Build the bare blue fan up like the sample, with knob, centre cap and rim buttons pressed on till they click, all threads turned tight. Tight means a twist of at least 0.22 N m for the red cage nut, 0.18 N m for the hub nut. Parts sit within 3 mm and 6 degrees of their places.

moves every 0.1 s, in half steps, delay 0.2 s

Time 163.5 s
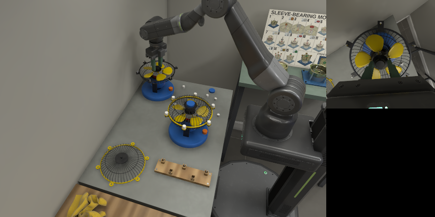C544 R487675509500600500567500574039e546569455

hold
hold
hold
hold
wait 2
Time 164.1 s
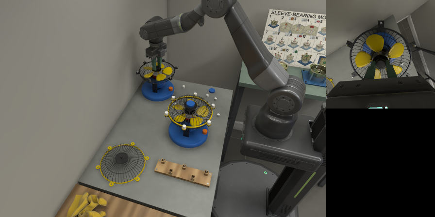C544 R487675508500600500567501574028e546569454

R502498500500548500500
R502498500500594500500
R502498500500612500500
R502498500500614500500
R502498500500614500500
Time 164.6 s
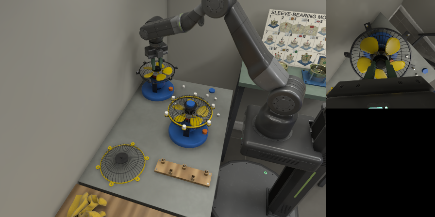C544 R487675508500600500596501529028e546569454

R502498500500614500500
R504498500500614500500
R504498500500616500500
R504498500500616500500
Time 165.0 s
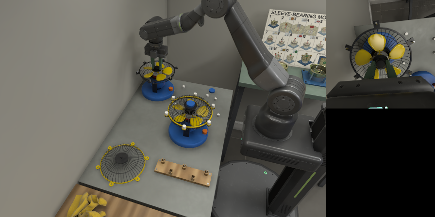C544 R487675508499600500586500449028e546569454

R504498500500614500500
R504498500500614500500
R504498500500614500500
R504498498498614500500
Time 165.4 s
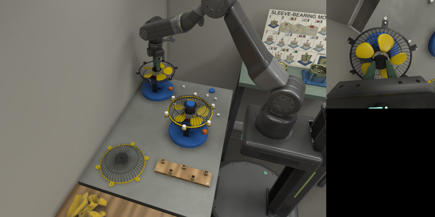C544 R487675509500600500529500404028e546569454

R504498498498616500500
R504498498498616500500
R504498498498614500500
R504498498498614500500
